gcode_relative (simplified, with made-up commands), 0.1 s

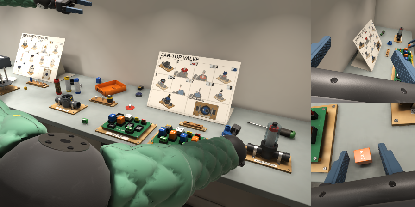R 769 -668 35, 62 37 -70, 51 -86 0, 54. L 745 153 481, 63 -76 -16, -77 -60 -21, 110. Base. Camera 137 -977 577, 62 64 -44, 72 -69 1

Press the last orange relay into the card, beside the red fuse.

T1 G91 G1 X-0.4 Y0.0 Z0.2
T2 G91 G1 X-0.8 Y0.2 Z0.4
